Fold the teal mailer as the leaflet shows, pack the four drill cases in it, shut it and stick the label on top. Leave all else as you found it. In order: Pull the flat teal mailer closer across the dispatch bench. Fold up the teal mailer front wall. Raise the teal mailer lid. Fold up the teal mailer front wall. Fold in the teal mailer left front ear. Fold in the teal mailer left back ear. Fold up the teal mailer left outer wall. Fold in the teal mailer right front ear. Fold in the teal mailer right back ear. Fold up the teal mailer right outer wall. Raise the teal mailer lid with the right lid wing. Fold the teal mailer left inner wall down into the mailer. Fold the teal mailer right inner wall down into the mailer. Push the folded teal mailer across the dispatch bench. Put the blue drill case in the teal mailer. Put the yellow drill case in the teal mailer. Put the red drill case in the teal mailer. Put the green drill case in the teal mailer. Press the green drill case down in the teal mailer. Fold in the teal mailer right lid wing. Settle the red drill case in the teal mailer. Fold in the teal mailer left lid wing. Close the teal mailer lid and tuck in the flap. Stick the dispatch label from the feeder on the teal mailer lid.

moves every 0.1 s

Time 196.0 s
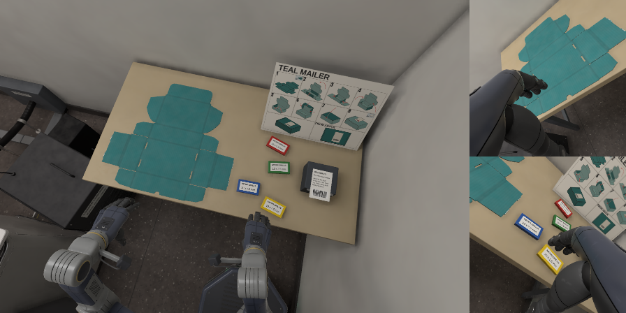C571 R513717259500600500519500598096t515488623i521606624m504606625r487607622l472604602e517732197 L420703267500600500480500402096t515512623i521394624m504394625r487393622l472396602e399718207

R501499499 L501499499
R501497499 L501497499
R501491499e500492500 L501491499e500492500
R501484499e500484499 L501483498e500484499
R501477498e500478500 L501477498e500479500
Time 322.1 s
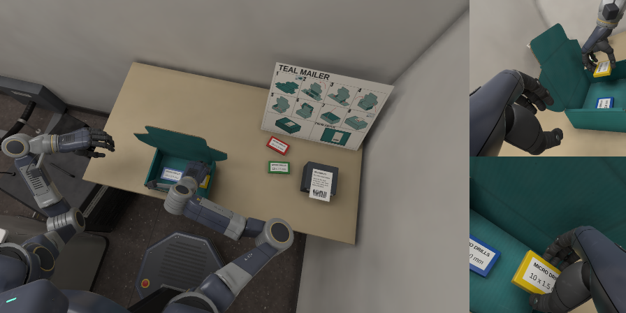C571 R462736312501600502522498597047t515510625i521572625m504571626r487572621l472567609e529697256 L389710327552585500420549467036t515479624i521428625m504428625r487427622l473425609e355730267

R488538507e490515500
R494534503t499517498r500499500e494513496
R498526501e497510495
R500521500e499509495
R500517499t499513499i500494499m501495498r500499500e499507495
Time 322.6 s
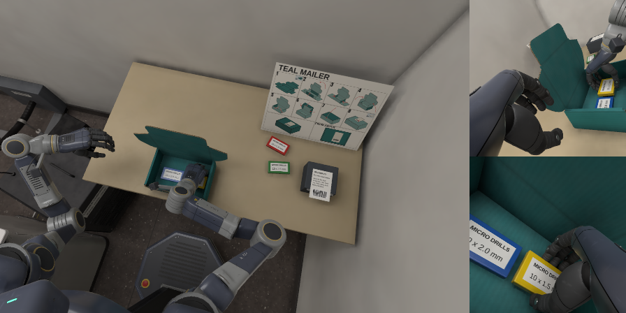C571 R459752314501600502522498597047t514509624i521572625m504571626r487572621l472567609e526703255 L389710327552585500420549467036t515479624i521428625m504428625r487427622l473425609e355730267

R501510499t500504500i500498500m500498500e500503497
Rt500499500i500501500m500501500r500501500l500501500
Rt500498500i500502500m500502500r500502500l500503500
R500502499t500497500i500503500m500503500r500504500l500504500
Rt500495500i500504500m500504500r500504500l500505500
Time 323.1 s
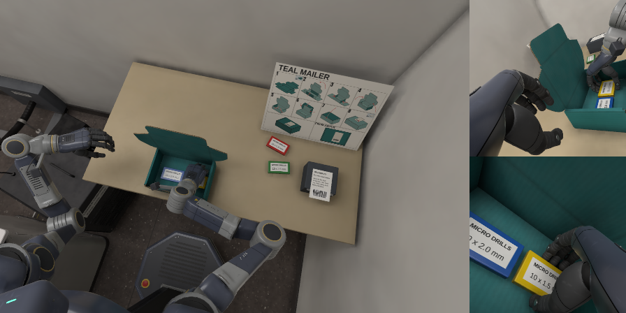C571 R459753315500600502522498597052t514508624i521575626m504575626r487575622l472570609e525704254 L389710327552585500420549467036t515479624i521428625m504428625r487427622l473425609e355730267

Rt501489500i500514500m500515500r500514500l500518500
Rl500520499
R500501497t501490499m500509499
R500483496t501497499m500502499r500503500
R500460496t500504500
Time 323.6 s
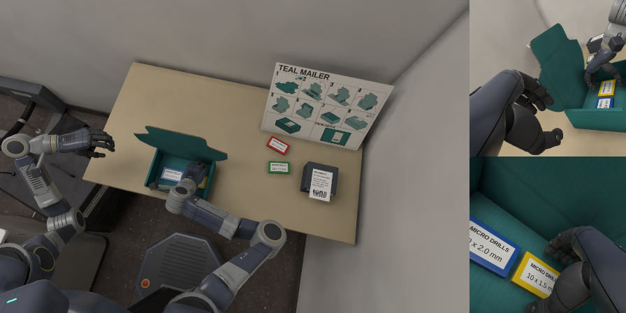C571 R459748314501600502522498597075t515498624i521588626m504588625r487588622l472591608e526703255 L389710327552585500420549467036t515479624i521428625m504428625r487427622l473425609e355730267

R503449495t500507500e506480510
R508450492t500506501i500498500m500499500e509478507
R522462484t500503500i500500499m500500501e519485490
R536478477i500501500l501498501e529492470
R546489479500501500500i500501500e532496456
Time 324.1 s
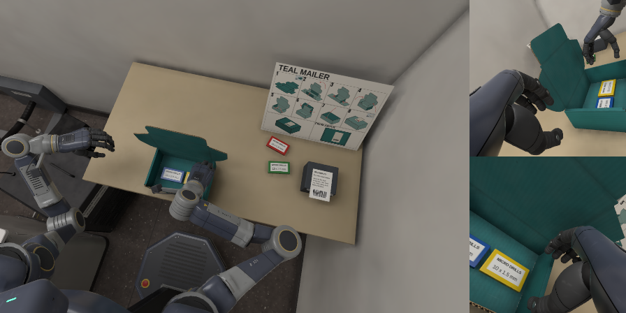C571 R471728306501600503522497597069t516505624i521589625m504588626r487589622l473590609e534695251 L389710327552585500420549467036t515479624i521428625m504428625r487427622l473425609e355730267

R551495485500502500500i500501500m500501499r500501500l500501500e529497450
R552498493500504500500e524496451
R552500500500505500500t500499500e518496455
R553501503500505500500e512495459
R553501504500505500500i500501500e508495464
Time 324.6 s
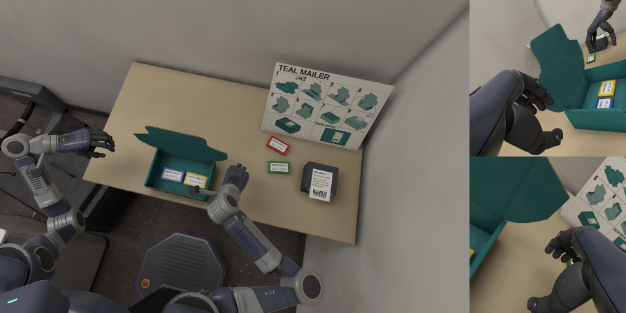C571 R501728305501600503530497595070t515504624i521589625m504589625r487590622l473591608e546693224 L389710327552585500420549467036t515479624i521428625m504428625r487427622l473425609e355730267

R553500505500505500500e506495469
R552500507500505500500m500501500r500501500l500501500e504496477
R550501512500505499500e502497488
R548501517500505499500t500499500e502495497
R544501525501505500500e501494509
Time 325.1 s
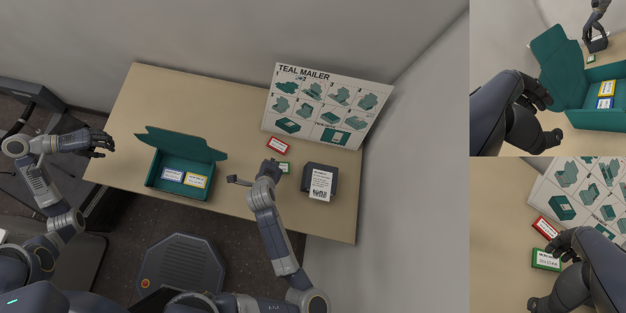C571 R529729312501600502539498592071t515504624i521590625m504590625r487590622l473591609e548690214 L389710327552585500420549467036t515479624i521428625m504428625r487427622l473425609e355730267

R538502532501505500500i500501500r500501500e500495521
R529502540500505499500e498495534
R522502546500506499500t500499500m500501500l499502499e495493542
R515502549501506500500e491493547
R510502550501505499500i500501500r500501500e487493548
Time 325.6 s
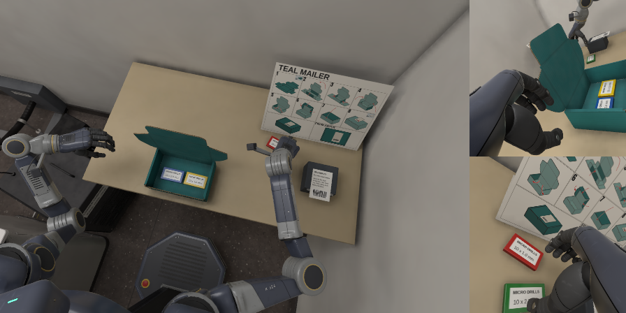C571 R543730337500600502548498588073t515503624i521591625m504591625r487591622l473590609e547686232 L389710327552585500419549467036t515479624i521428625m504428625r487427622l473425609e355730267

R507508547501504499500e483496547
R505516542501504499500e481498540
R503527526501503499500
R500535510
R499527501
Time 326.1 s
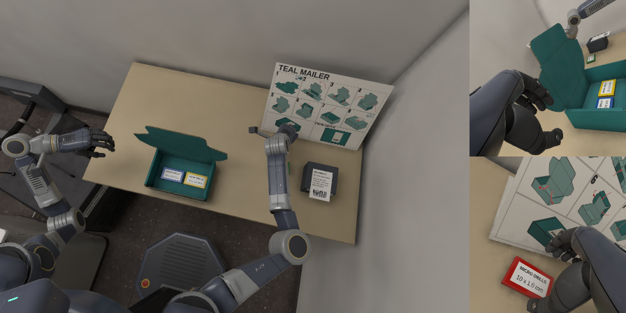C571 R546744352501600501552498585073t515503624i521591625m504591625r487592622l473589609e538688249 L389710327552585500420549467036t515479624i521428625m504428625r487427622l473425609e355730267

R498511498
R499501498
R499499499
hold
R499508500
R499519500500499500500
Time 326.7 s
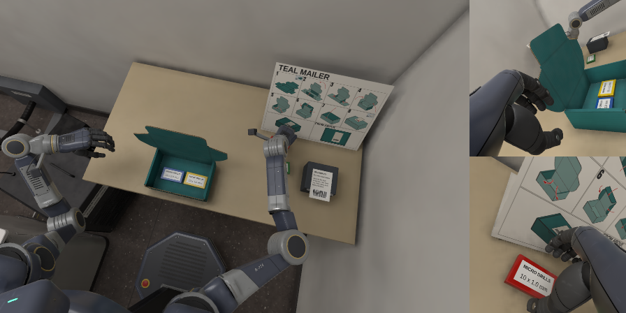C571 R546746352502600502552497585073t515503624i521591625m504591625r487592622l473589609e537690249 L389710327552585500420549467036t515479624i521428625m504428625r487427622l473425609e355730267

R499522500
R500519500
R499512499
hold
R500502498t500503500i500496500m500497500r500498500l500499500
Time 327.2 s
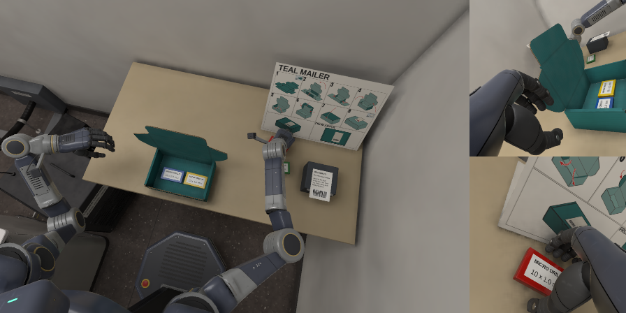C571 R546754352502600502551498586073t515503624i521591625m504591625r487592622l473589609e535694250 L389710327552585500420549467036t515479624i521428625m504428625r487427622l473425609e355730267

R500502499t500511500i500488500m500489500r500490500l500491500
Rt500513500i500487500m500488500r500489500l499491500
Rt500513500i500487500m500488500r500488500l499493499
R501502499501500500500t500512500i500488500m500488500r500488500l499491499
Rt500511500i500495500m500490500r500489500l500496500
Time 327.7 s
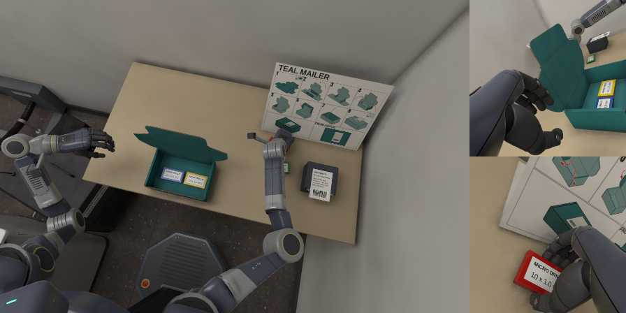C571 R545754352501600502551498586049t514511624i521574625m504575625r487576622l472576609e535694250 L389710327552585500420549467036t515479624i521428625m504428625r487427622l473425609e355730267

Rt501503500i499500500m500501500r500495500l500496500
Rt501508499i500498499m500502499r501498499l500499500
Rt501515499i500495499m500500499
Rt501517498i500494499m500497499
Rt500518498i500493499m500496499r500499500l500498500
R500496499i500492499e502495501
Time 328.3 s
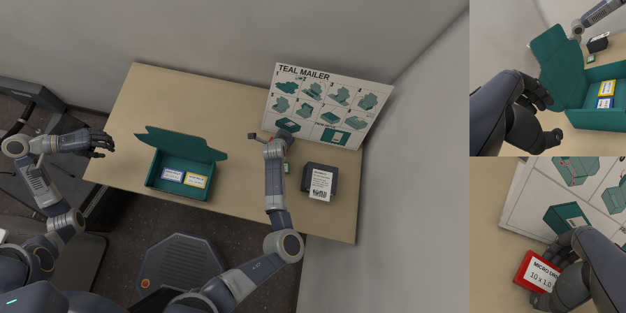C571 R545754352501600502551498586048t515511624i521574625m504575625r488575622l472573609e535694250 L389710327552585500420549467036t515479624i521428625m504428625r487427622l473425609e355730267

R500488499
R501474499m500496500
R500463498r500497499
R499456499
R499457499e506479503
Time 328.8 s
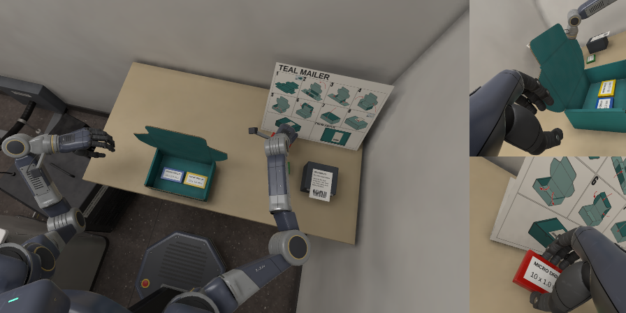C571 R546742352501600502551497586048t515512624i521574625m504575625r487575622l472571609e539688249 L389710327552585500419549467036t515479624i521428625m504428625r487427622l473425609e355730267

R499471499
R500489499
hold
hold
R495497476500499499500
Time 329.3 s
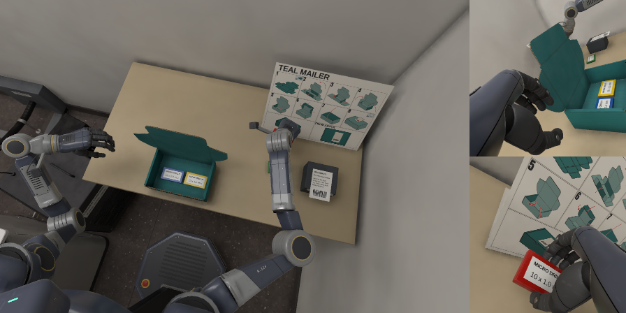C571 R546732352501600502551497586048t515512624i521574625m504575626r487575622l472571609e540684249 L389710327552585500420549467036t515479624i521428625m504428625r487427622l473425609e355730267

R490495453499498499500
R488495445e517506456
R487495446499499500500e513504458
R485496448e509505460
R481496451498499500500e506505463
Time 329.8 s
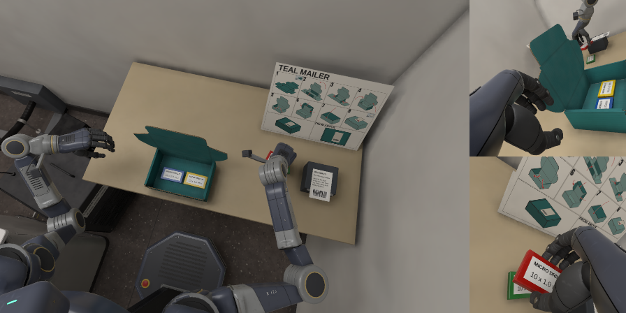C571 R539730325503600502549497587048t515512624i521574625m504575626r487575622l472571609e548688226 L389710327552585500420549467036t515479624i521428625m504428625r487427622l473425609e355729267

R472496455498498500500e503504471
R464495460498496500500t499516498m501495498r500498500e501503480
R458496467498494500500e500502489
R454496474498493500500e500501499
R450497480498492500500e499501511
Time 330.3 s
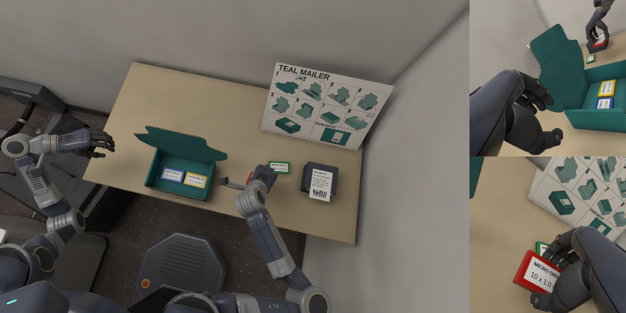C571 R519728305503600500542499591047t514512624i521574625m505575625r487575622l472571609e548689215 L389710327552585500420549467036t515479624i521428625m504428625r487427622l473425609e355729267

R448497484498490500500e498501519
R447497490498489499500e497501528
R446498495499489499500e494500537
R446499499500490500500e489502542
R446500503500491501500e483502547
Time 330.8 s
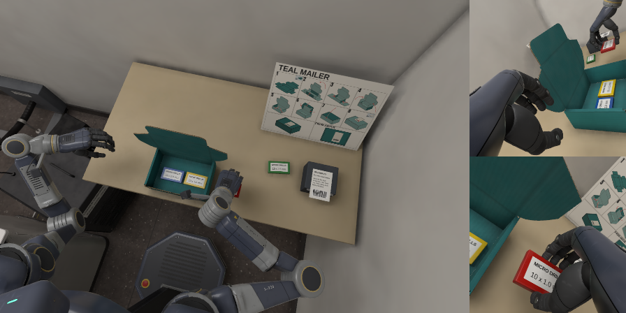C571 R490727301505600499523500597047t514512624i521574625m505575625r487575622l472571609e545690232 L389710327552585500419549467036t515479624i521428625m504428625r487427622l473425609e355730267

R447500507500493501500e478502550
R448501510500494501500e473502550
R449501513501496501500e468503548
R450501516502499501500e463503546
R450502517502502502500e459502542
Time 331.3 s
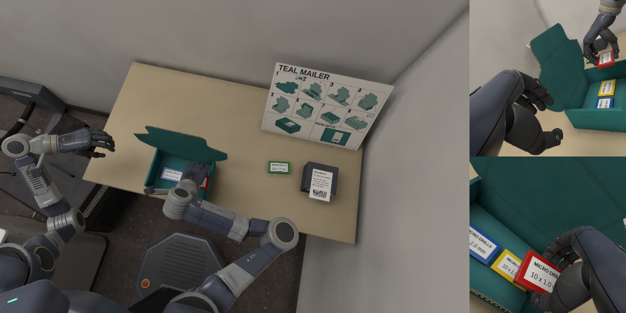C571 R464727307504600500515500599047t514512624i521574625m505575625r487575622l472571609e529691259 L389710327552585500420549467036t515479624i521428625m504428625r487427622l473425609e355730267

R452504518502504502500e456502537
R456510518502505502500e458504529
R461517516501504502500
R472527513501502502500
R484534509501501501500
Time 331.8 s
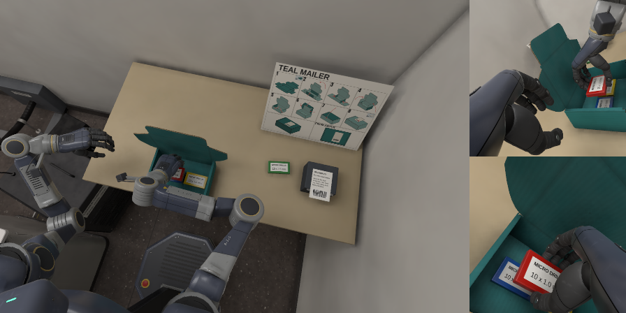C571 R438736318501600502522498598047t514512624i521574625m505575625r487575622l472571609e508695273 L388710327552585500420549467036t515479624i521428625m504428625r487427622l473425609e355730267

R493531504e492511498
R497525501e497507497
R499520500
R501517499t501512499i499493499m500496499
R501509499t500504500i500498500m500499500r500499500
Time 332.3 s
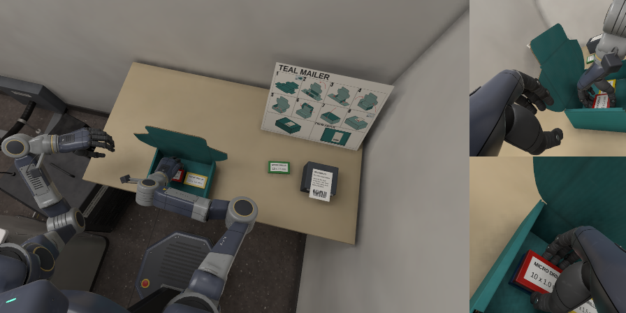C571 R435750320501600502522498597048t514512624i521574625m505575625r487575622l472571609e506700271 L389710327552585500420549467036t515479624i521428625m504428625r487427622l473425609e355730267

R501503499t500499500i500501500m500501500r500501500l500501500
Rt500498500i500502500m500502500r500503500l500503500
Rt500497500i500503500m500504500r500504500l500504500
Rt500496500i500504500m500504500r500505500l500505500
Rt500493500i500512500m500511500r500511500l500516500
